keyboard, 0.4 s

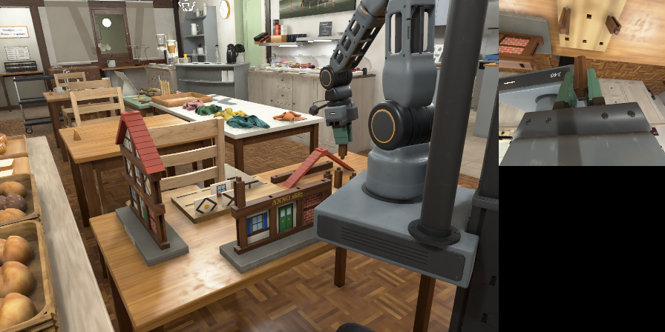R 274 289 1033, 14 98 -11, 63 -1 78, 20. Base. Camera 521, -1 33 94, 100 4 0

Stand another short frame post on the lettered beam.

> a96 r7 s38 q23 x19
